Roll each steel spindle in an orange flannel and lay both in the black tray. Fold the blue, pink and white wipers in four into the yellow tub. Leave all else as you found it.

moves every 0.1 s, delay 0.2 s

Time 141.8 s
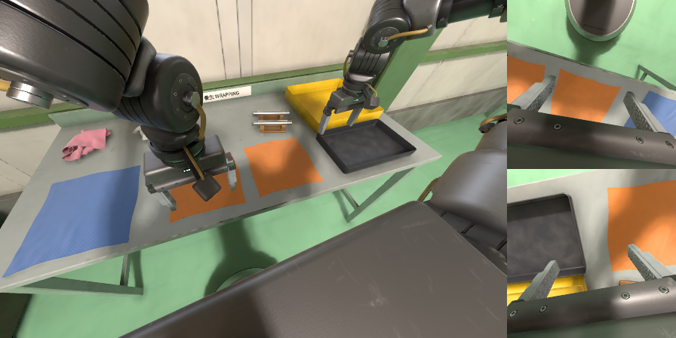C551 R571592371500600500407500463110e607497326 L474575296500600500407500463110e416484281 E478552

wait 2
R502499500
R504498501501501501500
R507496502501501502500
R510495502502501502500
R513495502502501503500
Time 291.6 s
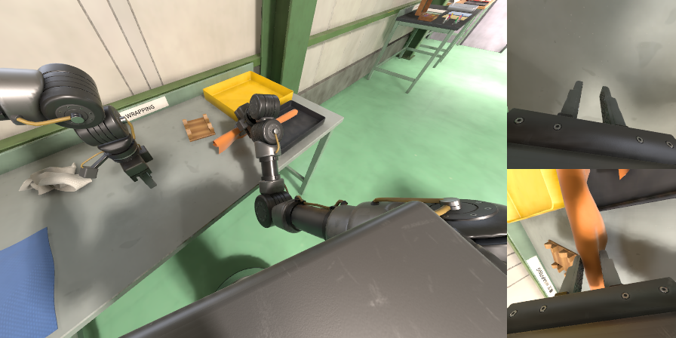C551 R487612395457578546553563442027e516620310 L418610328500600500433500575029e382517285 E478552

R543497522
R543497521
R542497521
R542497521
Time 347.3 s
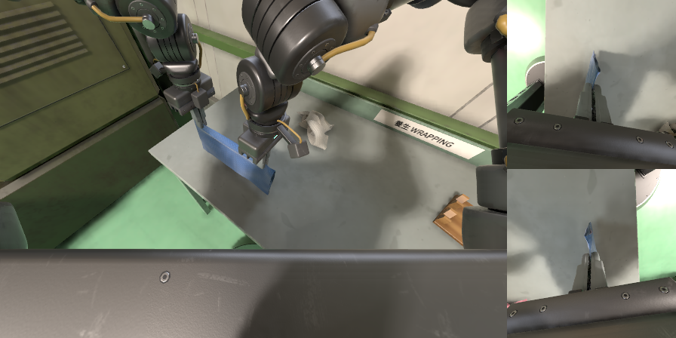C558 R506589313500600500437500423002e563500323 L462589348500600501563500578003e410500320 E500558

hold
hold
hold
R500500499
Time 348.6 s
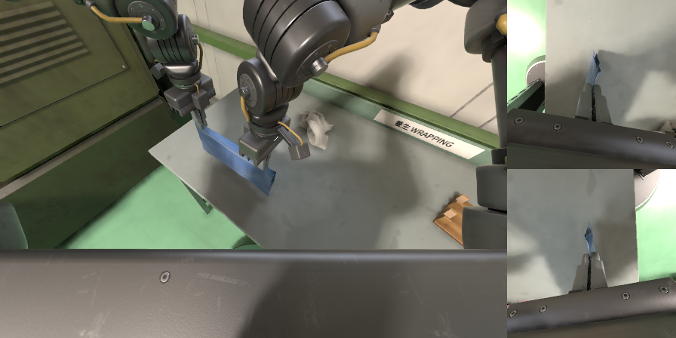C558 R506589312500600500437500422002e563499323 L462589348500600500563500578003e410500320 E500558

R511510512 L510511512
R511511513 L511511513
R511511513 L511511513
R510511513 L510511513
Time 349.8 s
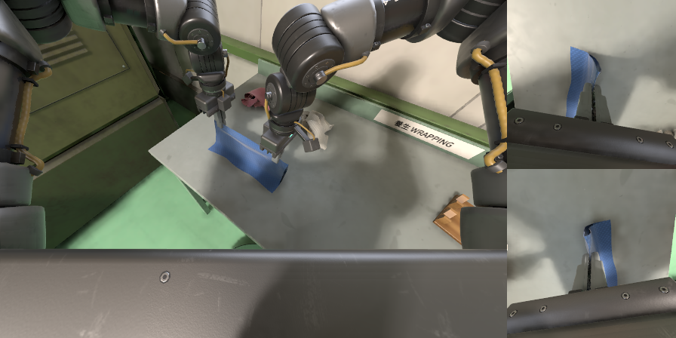C558 R517602326500600499437500422002e575511328 L474602362500600500563500578003e426511329 E500558

R509513512 L509513512
R509513512 L510513512
R510513512 L510513511
R510513511e508507501 L510513511
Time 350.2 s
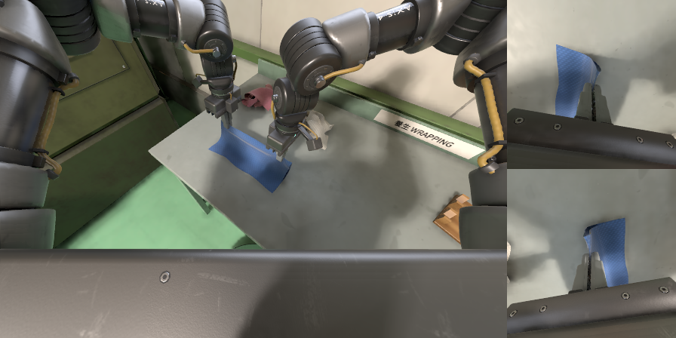C558 R521607331500600499437500422002e578515329 L478607367500600500563500578003e432516331 E500558

R510513511e507506501 L509513512
R509512512 L509513512
R509512512 L510512512
R509513511 L509513511
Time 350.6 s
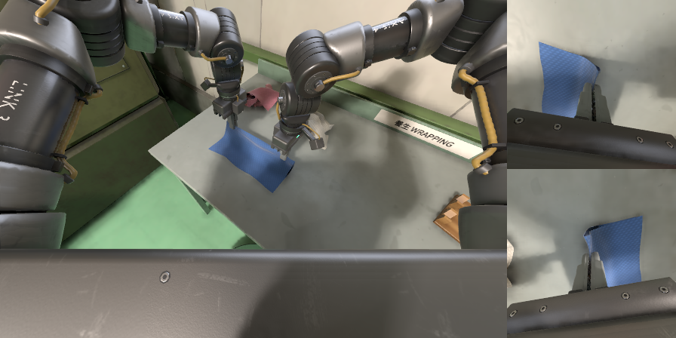C558 R526613336500600499437500422002e581519330 L482613372500600500563500578003e439521332 E500558

R510513511 L510513511
R510513512 L510513511
R509512512 L509512512
R508512510 L509512511
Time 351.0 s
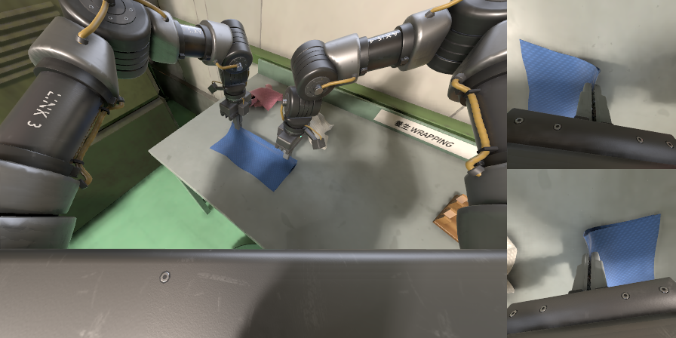C558 R530618341500600499437500422002e584523331 L486619377500600500563500578003e446527333 E500558

R508511509501500500500 L508511510
R506508508 L506508507
R504506506 L504505505
L502503502
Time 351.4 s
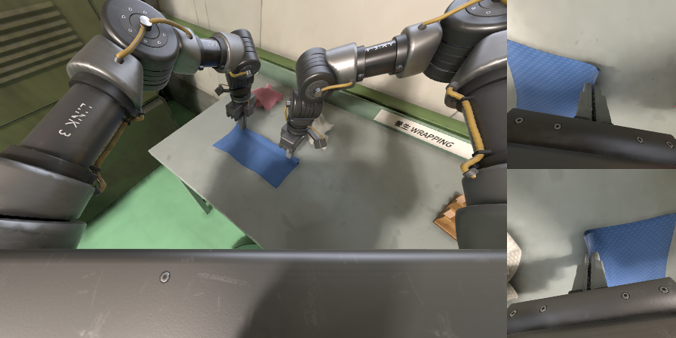C558 R533623346500600500437500422002e586527331 L490624381500600500563500578003e454533333 E500558

R501501500
hold
hold
hold
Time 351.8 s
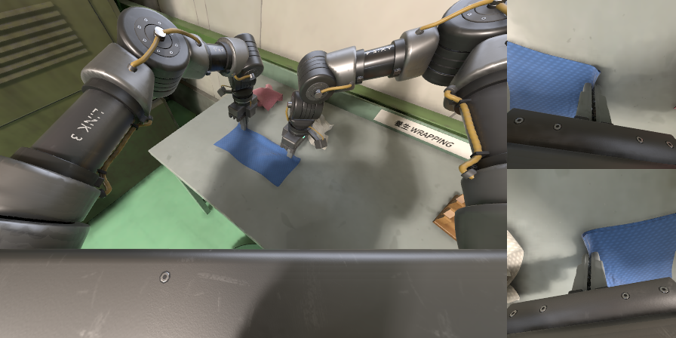C558 R534625347500600500437500422002e586528331 L491625383500600500563500578003e457535333 E500558

R501500501500500500510 L501500502500500500507
R502500503500500500518 L502500503500500500518
R503500504 L503500504
R503499504500500500515 L504499504500501500514
R504496504 L504496504
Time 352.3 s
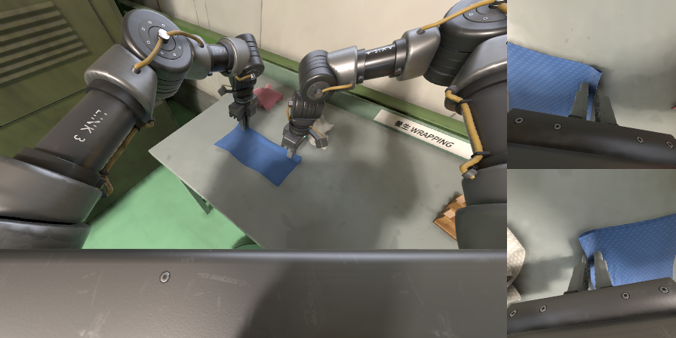C558 R535625348500600500437500422018e587528331 L491625383500600500563500578019e458535333 E500558

R504493505 L504494505500500500500
R503489505 L504488505
R502484504500499500500 L503483504500499500500
R500481502500496500500 L498479503500496500500
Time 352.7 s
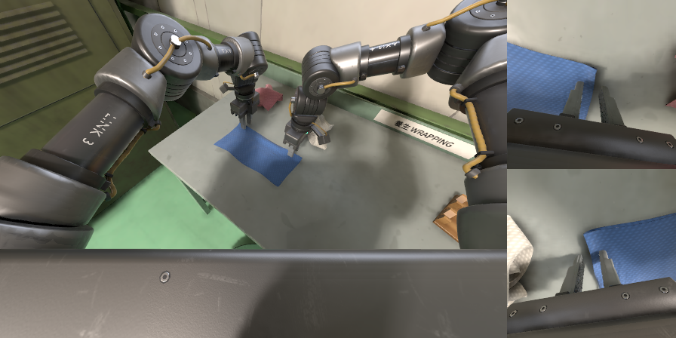C558 R537623350500600500437500422025e588527331 L493623385500600500563500577026e462536332 E500558

R496480501500492500507 L494479502500493500500
R491480501500487500500e492483497 L490475503500489500500
R488480502500483500512e489482497 L488473503500485500500
R487488501499482500500e487488499 L487479503500484500500
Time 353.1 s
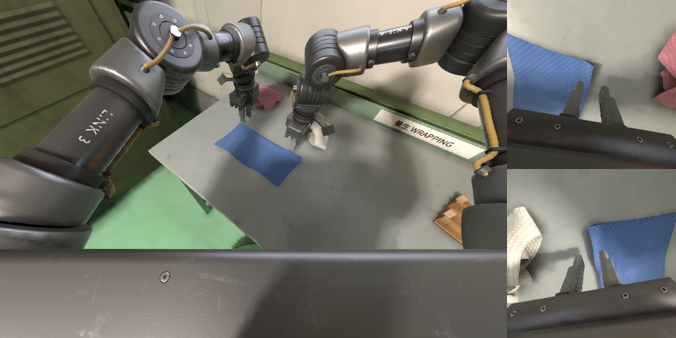C558 R536615351500600500443500418028e588523330 L492615387500600500557500582026e463533331 E500558

R487496501499482500506 L488488503500484500503
R486500502500482500500 L488494503500484500500
R486501502500482500505 L488496504500484500504
R486501501500482500500 L488496503500484500500
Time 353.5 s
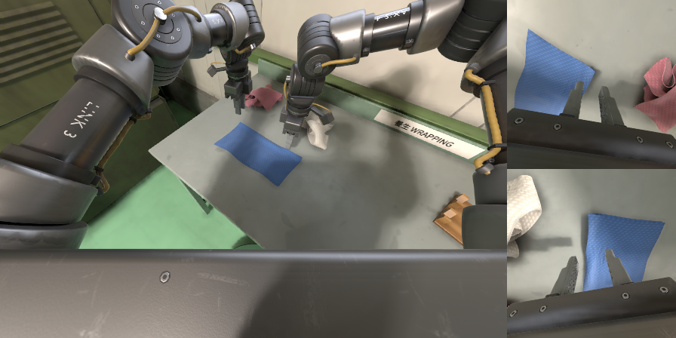C558 R531611352500600499467499406043e583517329 L487607388500600500537500593026e460528331 E500558

R486501501500482500506 L489496502500484500500
R486501501501482500500 L489495503500484500500e493497501
R487501501501482501506 L488495504500484500503e494493500
R486501501500481501500 L487495503500484500500
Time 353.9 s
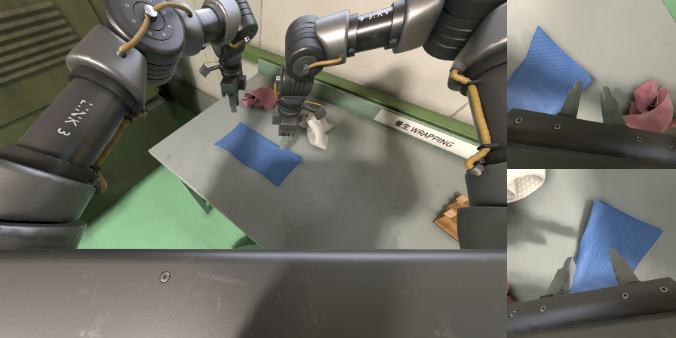C558 R525611352500600499493499400054e577517330 L482605390500600500514500599030e457528332 E500558

R486501501500482500506 L488495503500484500500
R486501501500482500500 L489495503500485500500e496500501
R486501501500482500505 L488496503500484500503e495498501
R487501502500482500500 L488495503500484500500e495495500
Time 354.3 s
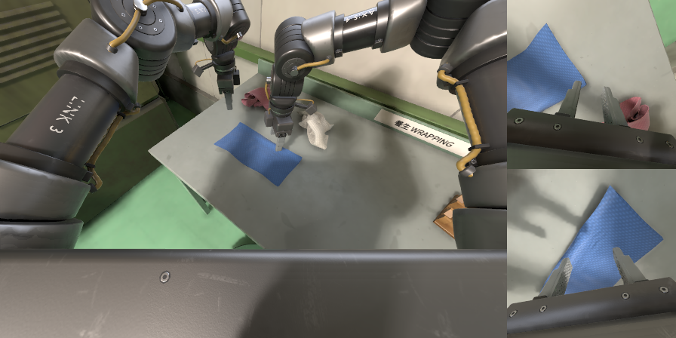C558 R519612353500600500520500402066e571516330 L477603391500600500491500600033e454527332 E500558

R487501502500482500506 L488495503500484500500e495496500
R486501501500482500500 L489495503500484500500e496498500
R486501501500482500506 L488496503500484500500e495499501
R486501501500482500500 L488496503500485500500e496496500
